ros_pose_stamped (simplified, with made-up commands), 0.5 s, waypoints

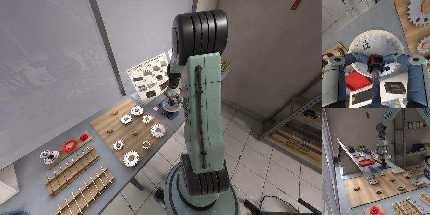R 312 -321 108, 0 0 -100, 89 46 0, 38, tips 0 -27 133, 23 13 132, -23 13 132. Base. Camera 22 149 673, 42 -52 -74, -77 -63 0
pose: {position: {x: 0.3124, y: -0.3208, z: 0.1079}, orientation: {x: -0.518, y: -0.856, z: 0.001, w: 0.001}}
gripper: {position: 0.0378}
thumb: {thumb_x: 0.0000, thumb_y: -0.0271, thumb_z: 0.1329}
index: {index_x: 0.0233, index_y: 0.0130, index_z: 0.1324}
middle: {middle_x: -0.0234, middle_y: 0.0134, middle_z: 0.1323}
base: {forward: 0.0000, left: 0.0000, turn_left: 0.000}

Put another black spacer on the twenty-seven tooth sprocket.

pose: {position: {x: 0.3124, y: -0.3208, z: 0.1026}, orientation: {x: -0.514, y: -0.858, z: 0.001, w: 0.001}}
gripper: {position: 0.0226}
thumb: {thumb_x: 0.0000, thumb_y: -0.0248, thumb_z: 0.1322}
index: {index_x: 0.0203, index_y: 0.0117, index_z: 0.1310}
middle: {middle_x: -0.0214, middle_y: 0.0119, middle_z: 0.1307}
base: {forward: -0.0004, left: 0.0002, turn_left: 0.000}
